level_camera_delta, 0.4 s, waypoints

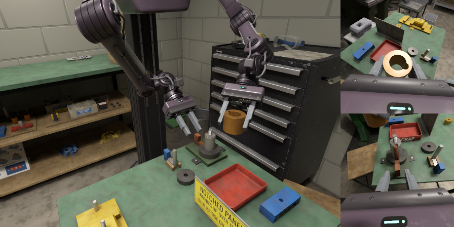R 62 364 602, 43 59 -68, -85 0 -53, 36. L 162 284 499, -43 55 -72, -86 0 51, 57. Base. Camera 1197, -2 44 90, 100 4 0

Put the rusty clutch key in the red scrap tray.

R514519476500501500500 L500498501500500500490 B500500500
